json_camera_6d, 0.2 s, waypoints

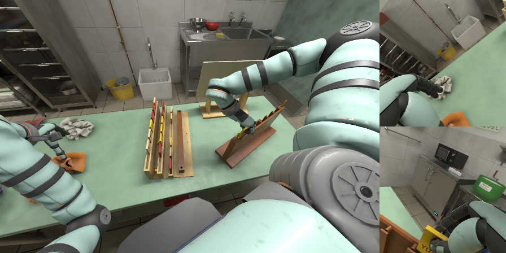R 225 10 507, 35 47 81, 62 54 -58, 3, tips 13 31 104, 20 48 105, 5 47 105. L -405 58 408, -4 64 77, 48 69 -55, 81, tips 13 10 103, 18 -89 104, 3 -90 105. Base. Head -29 46. Camera 605, 4 -64 -77
{"right": {"position": [0.225, 0.010, 0.507], "rotation": [0.708, -0.698, 0.105, 0.616, 0.538, -0.576], "gripper": 0.003, "thumb": [0.013, 0.031, 0.104], "index": [0.020, 0.048, 0.105], "middle": [0.005, 0.047, 0.105]}, "left": {"position": [-0.405, 0.058, 0.408], "rotation": [0.878, -0.343, 0.335, 0.477, 0.687, -0.548], "gripper": 0.081, "thumb": [0.013, 0.010, 0.103], "index": [0.018, -0.089, 0.104], "middle": [0.003, -0.090, 0.105]}, "base": [0.000, 0.000, 0.000], "head": [-0.499, 0.800]}

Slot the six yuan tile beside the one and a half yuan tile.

{"right": {"position": [0.224, 0.017, 0.515], "rotation": [0.708, -0.698, 0.105, 0.617, 0.539, -0.574], "gripper": 0.000, "thumb": [0.013, 0.042, 0.100], "index": [0.019, 0.044, 0.104], "middle": [0.005, 0.042, 0.103]}, "left": {"position": [-0.404, 0.058, 0.407], "rotation": [0.878, -0.343, 0.334, 0.477, 0.687, -0.548], "gripper": 0.081, "thumb": [0.013, 0.010, 0.103], "index": [0.018, -0.089, 0.104], "middle": [0.003, -0.090, 0.105]}, "base": [0.000, 0.000, 0.000], "head": [-0.499, 0.800]}
